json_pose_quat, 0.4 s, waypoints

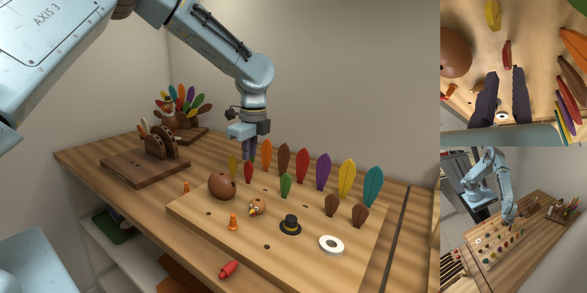R 624 30 112, 0 0 -100, 100 -1 0, 19. Base. Camera 144 -291 363, 69 62 -38, 66 -75 -1
{"arm": {"position": [0.624, 0.030, 0.112], "rotation": [0.002, 0.709, 0.705, 0.001], "gripper": 0.019}, "base": [0.000, 0.000, 0.000]}

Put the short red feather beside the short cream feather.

{"arm": {"position": [0.618, 0.031, 0.065], "rotation": [-0.002, 0.709, 0.705, -0.001], "gripper": 0.020}}
